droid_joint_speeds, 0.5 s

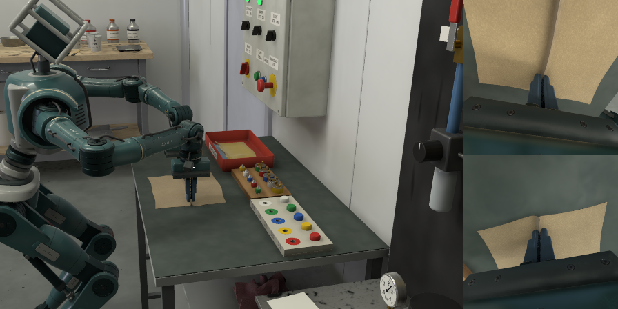R joints 78 68 -78 101 86 -92 -57, 444 -367 15, -2 0 -100, -100 2 2, 2. L joints 93 -23 -99 48 -81 84 -21, 448 -182 15, 0 0 -100, -100 2 0, 2. Torso joints 247. Base. Camera 196 -1794 679, 24 91 -34, 97 -25 1

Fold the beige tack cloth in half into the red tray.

[0.15, -0.01, 0.11, 0.00, 0.09, -0.22, 0.01, 0.97, 0.17, 0.01, 0.11, 0.01, 0.07, 0.13, 0.00, 0.97, 0.001, 0.000, 0.000, 0.000]
